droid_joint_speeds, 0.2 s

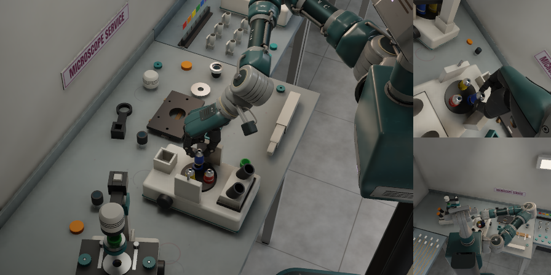R joints 99 49 -109 136 46 -71 86, 438 -67 124, 1 0 -100, 98 20 1, 7, tips 15 32 124, 15 63 125, 6 45 63, -10 42 56, -22 42 51. Torso joints 640. Base. Camera 385 862 1186, 3 -68 -73, -99 -9 5

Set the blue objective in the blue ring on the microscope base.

[-0.02, 0.02, -0.01, 0.01, -0.06, 0.01, 0.01, 1.00, 0.000, 0.000, 0.000, 0.000, 0.000, 0.000, 0.000, 0.000, 0.000, 0.000, 0.000, 0.000, 0.000, 0.000, 0.000, 0.000, 0.000, 0.000, 0.00]
